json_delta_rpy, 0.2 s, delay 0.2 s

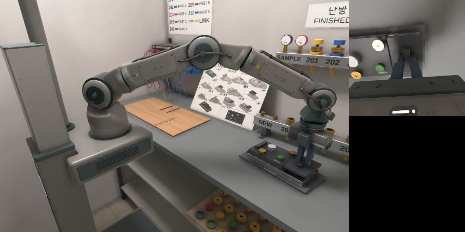R 474 -550 70, 1 0 -100, -10 -99 -1, 14. Base. Camera -220 -750 511, 57 72 -40, 77 -64 -5

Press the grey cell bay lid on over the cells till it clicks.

{"arm": {"position": {"x": 0.2, "y": 0.3, "z": -0.3}, "grip": 0.07}}
